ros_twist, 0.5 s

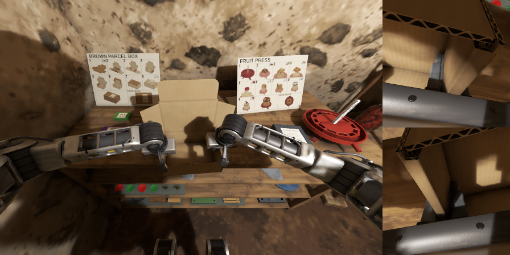R 443 -107 835, 34 5 -94, -8 100 2, 14. L 426 115 822, 34 3 -94, -8 100 0, 9. Base. Head 0 45. Camera 118 0 1282, 71 0 -71, 0 -100 0

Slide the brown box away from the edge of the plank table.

right_twist: {linear: {x: 0.004, y: 0.000, z: 0.006}, angular: {x: 0.00, y: 0.00, z: 0.00}}
right_gripper: {position: 0.007}
left_twist: {linear: {x: 0.000, y: 0.000, z: 0.000}, angular: {x: 0.00, y: 0.00, z: 0.00}}
left_gripper: {position: 0.004}
cmd_vel: {linear: {x: 0.000, y: 0.000}, angular: {z: 0.000}}
head: {pan: 0.00, tilt: 0.00}
